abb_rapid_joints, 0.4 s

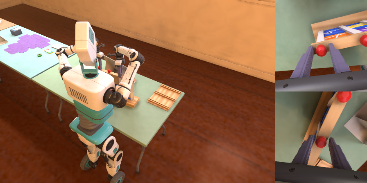R joints 121 -4 -115 75 128 -76 132, 446 66 309, 0 0 -100, 91 42 0, 42. L joints 88 61 -70 111 96 -107 -125, 411 296 311, 0 0 -100, 7 -100 0, 42. Torso joints 394. Base. Camera -609 -839 1334, 62 42 -66, 57 -82 1
T_ROB_R: MoveAbsJ [121.2,-4.4,-114.9,74.9,128.4,-75.5,132.3], vmax, fine, tool0;
T_ROB_R: g_MoveTo 41.9;
T_ROB_L: MoveAbsJ [87.6,61.5,-69.8,111.5,95.8,-107.3,-125.3], vmax, fine, tool0;
T_ROB_L: g_MoveTo 41.9;
Set_torso [393.7];
Set_base [0.0,0.0,0.0];

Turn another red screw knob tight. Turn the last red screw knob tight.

T_ROB_R: MoveAbsJ [122.7,-3.8,-113.4,74.3,129.2,-77.9,132.0], vmax, fine, tool0;
T_ROB_L: MoveAbsJ [91.0,61.2,-70.3,110.8,98.2,-109.2,-124.9], vmax, fine, tool0;
Set_base [-0.2,-0.1,0.0];
